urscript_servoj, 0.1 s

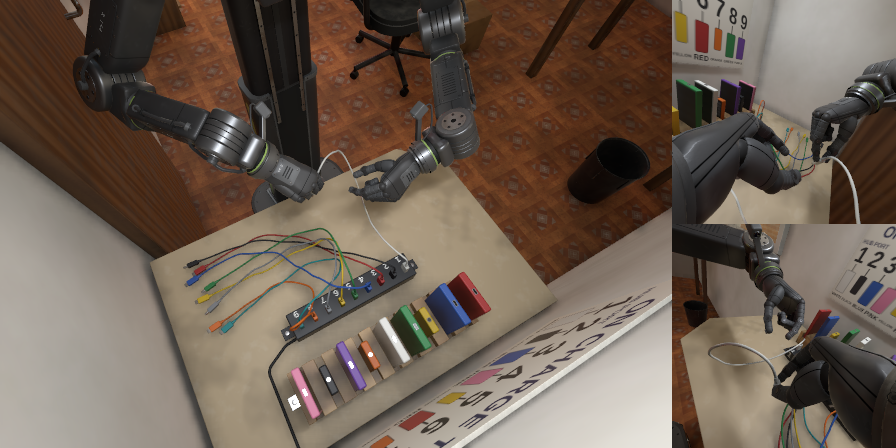R joints -20 35 -3 132 51 -63 2, 342 -166 155, -10 32 -94, 89 45 6, 0, tips 12 33 104, 13 52 106, 5 38 53, -8 36 47, -18 35 43. L joints 24 12 -41 85 86 -64 -3, 395 -97 174, -64 -58 -51, -64 76 -5, 12, tips 13 -22 105, 12 -56 105, 5 -36 62, -8 -34 56, -18 -33 50. Torso joints 935. Base. Camera 671 -340 759, -35 25 -90, 57 82 1
servoj([-0.3545, 0.6062, -0.0504, 2.3014, 0.8854, -1.1073, 0.0339]) # right
rq_move(255) # right
set_thumb([0.012, 0.033, 0.104]) # right
set_index([0.013, 0.052, 0.106]) # right
set_middle([0.005, 0.038, 0.053]) # right
set_ring([-0.008, 0.036, 0.047]) # right
set_little([-0.018, 0.035, 0.043]) # right
servoj([0.4111, 0.2062, -0.7085, 1.4862, 1.4980, -1.1236, -0.0608]) # left
rq_move(217) # left
set_thumb([0.013, -0.022, 0.105]) # left
set_index([0.012, -0.056, 0.105]) # left
set_middle([0.005, -0.036, 0.062]) # left
set_ring([-0.008, -0.034, 0.056]) # left
set_little([-0.018, -0.033, 0.050]) # left
set_torso([0.935])
set_base([0.000, 0.000, 0.0000])

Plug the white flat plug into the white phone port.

servoj([-0.2894, 0.6221, -0.0711, 2.1837, 1.1758, -1.0475, -0.1442]) # right
set_thumb([0.015, 0.053, 0.094]) # right
set_index([0.017, 0.030, 0.097]) # right
set_ring([-0.008, 0.035, 0.047]) # right
set_little([-0.018, 0.034, 0.043]) # right
rq_move(218) # left
set_index([0.012, -0.057, 0.105]) # left
set_middle([0.005, -0.036, 0.063]) # left
set_ring([-0.009, -0.034, 0.055]) # left
set_base([0.000, 0.000, -0.0003])
